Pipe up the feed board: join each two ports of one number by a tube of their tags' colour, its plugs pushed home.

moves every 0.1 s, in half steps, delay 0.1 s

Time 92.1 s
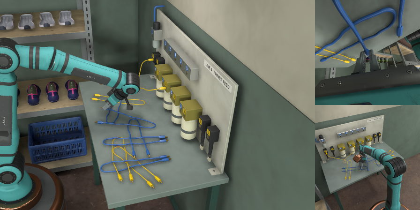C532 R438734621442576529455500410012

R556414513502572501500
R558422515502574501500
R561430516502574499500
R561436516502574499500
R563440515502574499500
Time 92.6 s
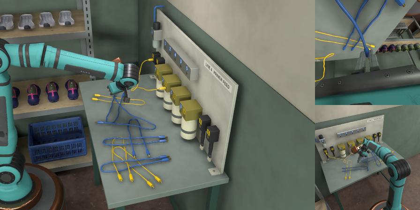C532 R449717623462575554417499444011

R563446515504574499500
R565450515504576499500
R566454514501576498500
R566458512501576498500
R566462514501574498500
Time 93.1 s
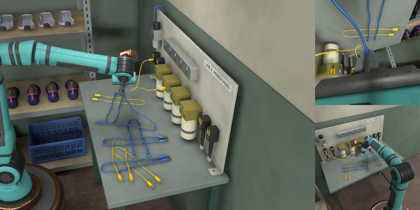C532 R463706626495574567400499493011

R566466514501574498500
R568470514501574498500
R570476513501574498500
R570482513501574496500
R571488515501574496500
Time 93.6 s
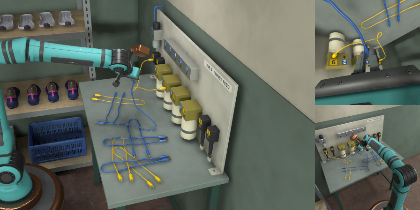C532 R477699629529574561411499545011

R573498515501574496500
R575510516501574496500
R575524516499572496500
R571536517499564496500
R565544517499554496500
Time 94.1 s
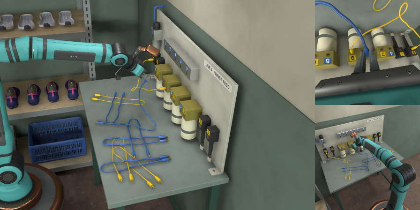C532 R493700632557573538445499584011

R550542515499538496500
R532534512499524498500
R516518504
R504508501
hold
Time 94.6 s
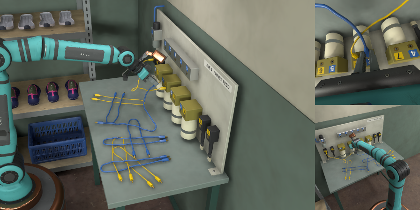C532 R503708635566572521470500595011

hold
hold
hold
hold
hold
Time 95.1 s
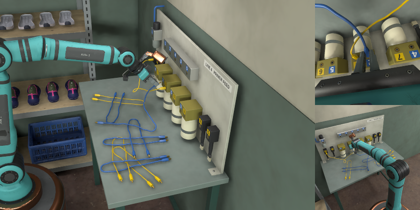C532 R503708635566572521470500595011

R504510501498500507500
R509520502496500514500
R514520504
R514512504
R509502504
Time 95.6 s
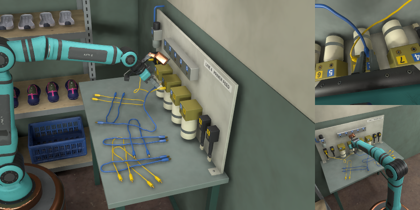C532 R504710635563575520470500595011

R507496502
hold
hold
hold
hold
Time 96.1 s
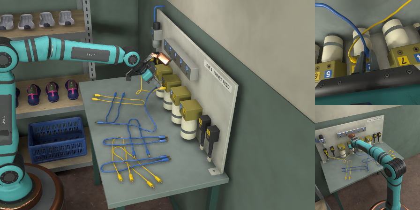C532 R506711636561576519470500595011

R500496500500500500509
R498492499
R498488499501500498500
R498484499501500496500
R498480499502500493500
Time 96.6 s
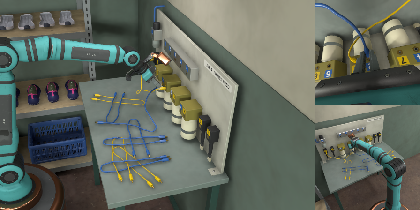C532 R506711636561577519470500595012

R500480500
R500484500503500495509
R502488501
hold
hold
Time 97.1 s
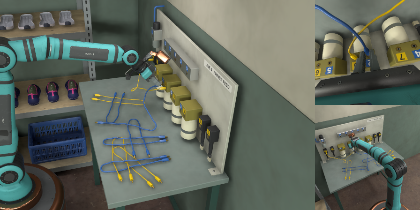C532 R506708635563575520470500595012

hold
hold
hold
hold
hold
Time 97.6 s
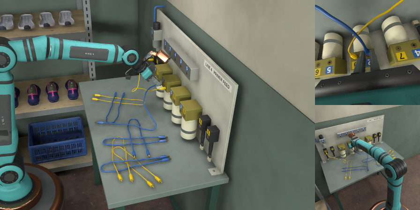C532 R506708635563575520470500595012

R500496500499500498490
R500496500500500500500
R500496500496500509500
R498496499497500518500
R498496499508500521500
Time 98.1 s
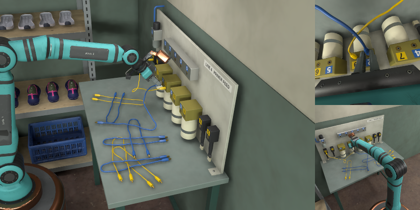C532 R506708635562576520470500595011

R499498498524500518500
R499498498538500516500
R499498496542500515500
R499498498544500515500
R501498498544500517500
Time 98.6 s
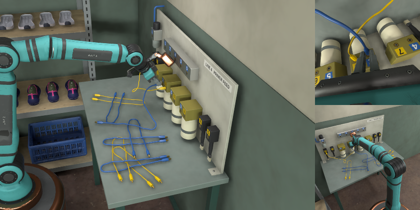C532 R506708635553579532471482594011

R499500498544500515500
R501500498542500515500
R499498498529500508500
R499496498516502504500
R502496499
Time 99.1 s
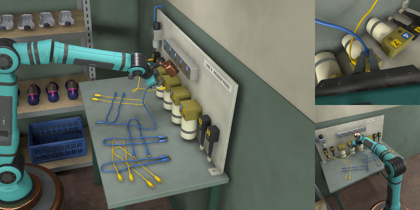C532 R506708635544571555474452584011

R507498502
R516498506501502496500
R524500510
R528500511500504494500
R528502511500504494500
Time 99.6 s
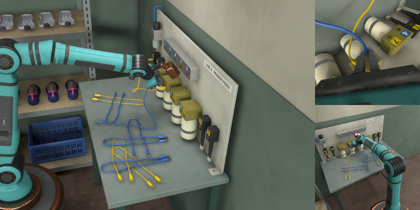C532 R508708635544570557474449582011

R528502511
hold
hold
R515502508
R505500503500500500500
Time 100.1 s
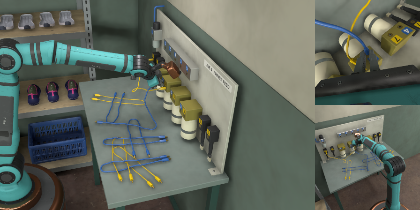C532 R509708636546569556475450582011

R498498499499498502500
R496496499
hold
hold
R498496499
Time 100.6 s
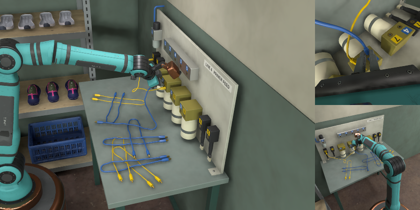C532 R509708636546569557475449582011

R498496499497498503500
hold
hold
hold
R496498499497498505511
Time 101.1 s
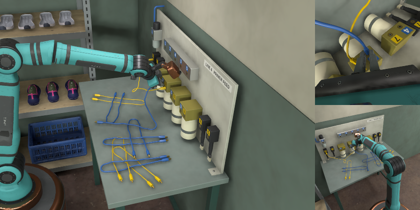C532 R509708636546569556475449582011

hold
R496498499499498502500
R498498501
R493492496
R485482490
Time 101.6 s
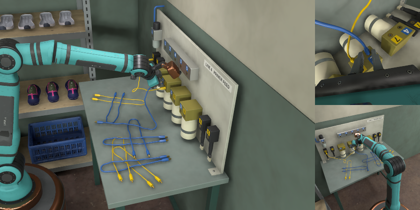C532 R509708635545570556475450583022

R459470487496492499500
R424458490491482496500
R395464511485462492500
R376484540477442484500
R374512567473426479500
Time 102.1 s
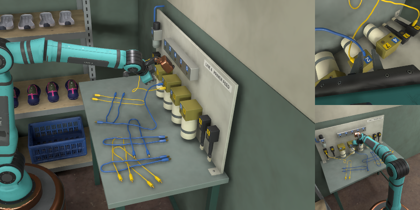C532 R499702634541571557467453582022

R377536585471418473500
R383550592475414472500
R389564592479416469500
R395574590484418467500
R402584586488422466500
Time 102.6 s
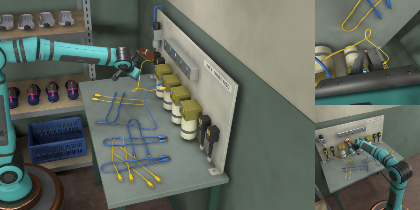C532 R473711652520577561417481552022

R415590574494432471500
R433590557496446478500
R455578538498464486500
R474560520500480492500
R488538510
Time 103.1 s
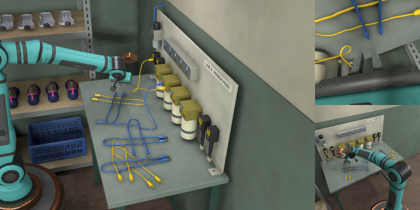C532 R458728665509577563401499514022

hold
hold
hold
hold
R499518502506500500500
R498538507510500499500
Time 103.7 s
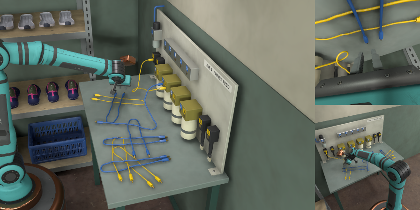C532 R457732666508577563401500512022

R498554507
R497552505
R497538503
R496526501
hold
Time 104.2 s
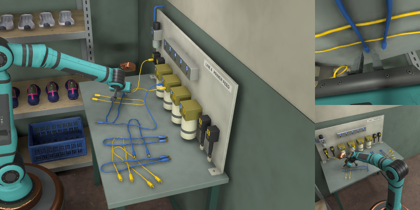C532 R457742667508574566401500512022

hold
R499500498
R499498498500500500478
hold
hold
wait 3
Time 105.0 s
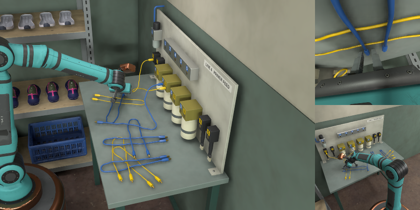C532 R457743667508574566401500512022

hold
hold
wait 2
R500482500
R502460499500504500500
R512428497502518499500
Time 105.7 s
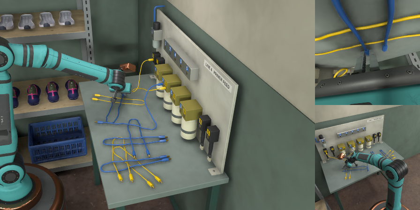C532 R457742667508574566401500512011

R523406493502538499500
R539404491502556499500
R551412488501566498500
R559426487501572498500
R563436486501574498500
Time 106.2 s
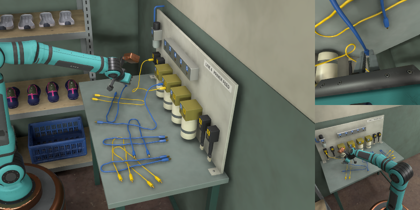C532 R464725666528574561409499542011

R563440488501572498500
R564446490501568498500
R567446493501566496500
R572450496501564496500
R579454500501560496500
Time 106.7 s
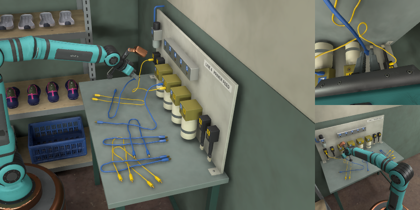C532 R477714664554573541441499580011

R583464506499554498500
R576476510499542498500
R557488511499528498500
R533494507499516498500
hold
